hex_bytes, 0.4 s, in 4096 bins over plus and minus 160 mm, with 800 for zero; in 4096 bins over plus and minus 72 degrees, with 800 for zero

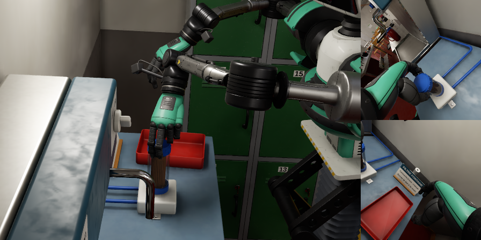R 0 665 1507, 0 100 0, -98 0 -20, 62, tips 15 8 124, 24 86 126, 6 85 125, -10 40 66, -21 39 60. L -13 715 1216, 0 100 1, 21 -1 98, 49, tips 16 -15 124, 24 -79 125, 5 -78 125, -10 -43 56, -22 -42 51. Base. Camera 885, 3 46 89, 100 -5 0

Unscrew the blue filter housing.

80080080080080080058A8008008008008008008008008008008008008008008007FE80C7FF7FF7F93E3A48800800800800800800800800800800800800800800800800800800
